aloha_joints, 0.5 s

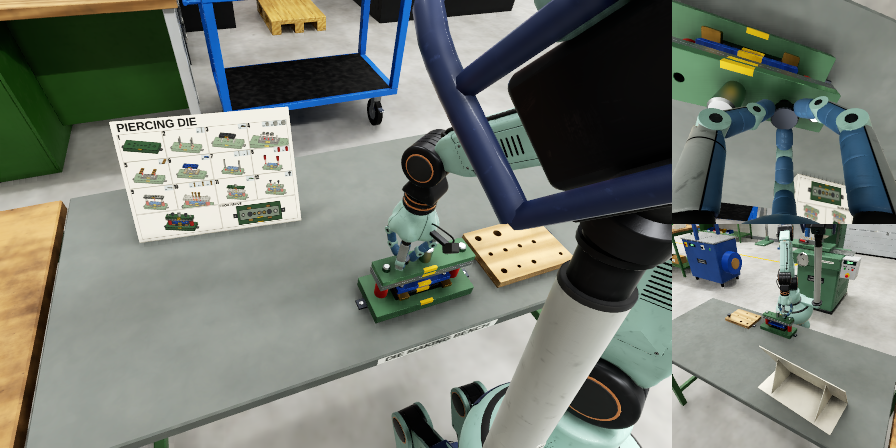R joints -26 -6 125 -6 50 -48, 292 142 148, 1 1 -100, 23 97 1, 23, tips 0 -18 147, 17 10 146, -17 10 146. Torso joints 175. Base. Camera -116 460 759, 64 -25 -73, -34 -94 3
[-0.453, -0.098, 2.187, -0.103, 0.874, -0.829, 0.16, 0.000, -0.018, 0.147, 0.017, 0.010, 0.146, -0.017, 0.010, 0.146, 0.175, 0.000, 0.000, 0.000]

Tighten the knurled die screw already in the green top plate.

[-0.453, -0.097, 2.186, -0.102, 0.875, 0.341, 0.05, 0.000, -0.009, 0.143, 0.006, 0.005, 0.141, -0.006, 0.003, 0.140, 0.175, 0.000, 0.000, 0.000]
